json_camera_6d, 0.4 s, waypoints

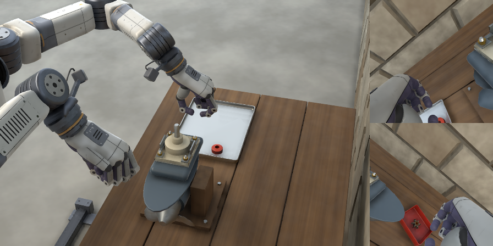R -138 109 1033, 3 79 62, 96 16 -25, 5, tips 17 33 107, 18 61 108, 6 44 74, -10 40 66, -21 39 59. L 32 -18 1375, 2 78 62, -96 -15 22, 6, tips 18 -32 106, 18 -61 108, 7 -44 74, -10 -41 66, -21 -39 59. Base. Camera 1012, -3 -78 -62
{"right": {"position": [-0.138, 0.109, 1.033], "rotation": [0.293, -0.596, 0.747, 0.956, 0.162, -0.246], "gripper": 0.005, "thumb": [0.017, 0.033, 0.107], "index": [0.018, 0.061, 0.108], "middle": [0.006, 0.044, 0.074], "ring": [-0.010, 0.040, 0.066], "little": [-0.021, 0.039, 0.059]}, "left": {"position": [0.032, -0.018, 1.375], "rotation": [-0.264, 0.606, -0.750, -0.964, -0.148, 0.220], "gripper": 0.006, "thumb": [0.018, -0.032, 0.106], "index": [0.018, -0.061, 0.108], "middle": [0.007, -0.044, 0.074], "ring": [-0.010, -0.041, 0.066], "little": [-0.021, -0.039, 0.059]}, "base": [0.000, 0.000, 0.000]}

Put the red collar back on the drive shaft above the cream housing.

{"right": {"position": [-0.137, 0.109, 1.033], "rotation": [0.294, -0.596, 0.747, 0.956, 0.162, -0.246], "gripper": 0.005, "thumb": [0.017, 0.033, 0.107], "index": [0.018, 0.061, 0.108], "middle": [0.006, 0.044, 0.073], "ring": [-0.010, 0.040, 0.066], "little": [-0.021, 0.039, 0.059]}, "left": {"position": [0.091, 0.031, 1.483], "rotation": [-0.457, 0.562, -0.690, -0.889, -0.266, 0.373], "gripper": 0.006, "thumb": [0.018, -0.032, 0.106], "index": [0.018, -0.062, 0.108], "middle": [0.007, -0.044, 0.074], "ring": [-0.010, -0.041, 0.065], "little": [-0.022, -0.039, 0.059]}, "base": [0.000, 0.000, 0.000]}
